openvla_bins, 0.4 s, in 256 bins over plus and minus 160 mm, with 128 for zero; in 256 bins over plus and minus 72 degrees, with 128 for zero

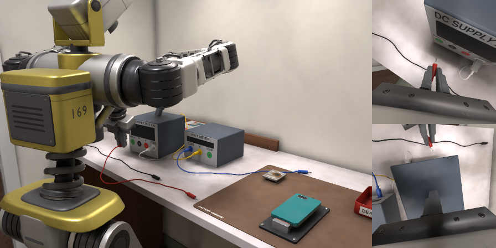R -107 -44 1231, -31 91 28, -77 -41 49, 0. L -236 69 1156, 1 81 59, 91 23 -35, 11. Base. Camera 435, 0 -96 -26

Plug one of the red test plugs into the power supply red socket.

128 128 128 128 128 128 0 162 133 120 149 153 136 0 128 128 128
